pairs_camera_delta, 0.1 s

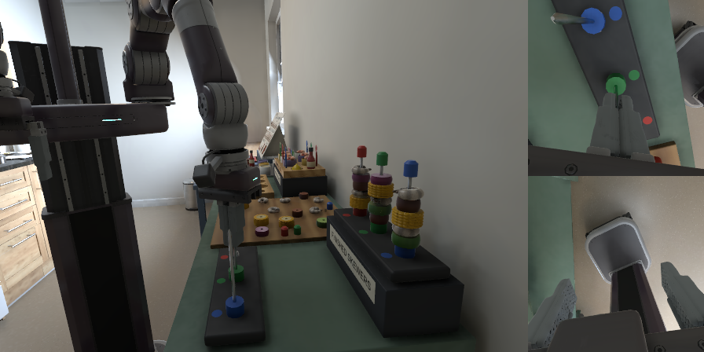R -420 0 463, 4 97 23, -94 12 -32, 94. L -53 106 495, 4 97 24, -90 -6 42, 4. Base. Camera 317, -4 -97 -23

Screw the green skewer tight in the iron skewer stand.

R: position x=+0 y=+0 z=+0 | L: position x=+1 y=+0 z=+0 rotation rx=+0.8 ry=+22.8 rz=+5.8 grip=-4 | base forward=+0 left=+0 turn_left=+0.0
